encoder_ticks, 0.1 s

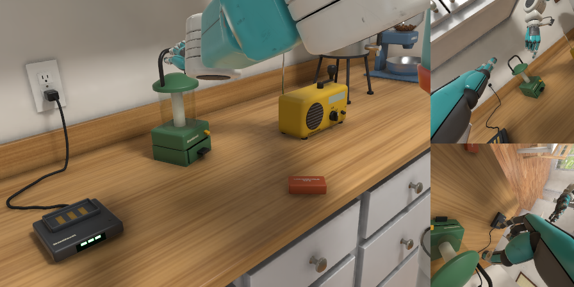R joints 20 76 -28 78 -67 55 48, 340 -360 242, 64 -19 -74, -7 95 -31, 30, tips 10 4 82, 10 58 83, 4 29 49, -7 26 44, -14 26 39. L joints 70 20 -99 83 -28 4 118, 351 -112 261, -1 -61 -79, -50 69 -53, 19, tips 37 -69 49, 18 -94 64, 2 -101 67, -11 -95 64, -26 -80 58. Torso joints 630. Camera 280 430 390, 11 -92 -39, -99 -9 -7
2271,2916,1724,2939,1281,2671,2595,30,10,4,82,10,58,83,4,29,49,-7,26,44,-14,26,39,2845,2276,925,2994,1727,2098,3391,19,37,-69,49,18,-94,64,2,-101,67,-11,-95,64,-26,-80,58,630

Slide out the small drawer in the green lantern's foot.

2264,2896,1742,2902,1317,2607,2664,30,10,4,82,10,58,83,4,29,49,-7,26,44,-14,26,40,2911,2190,862,2930,1721,2081,3390,19,37,-68,50,18,-94,64,2,-101,67,-11,-95,65,-26,-81,56,630
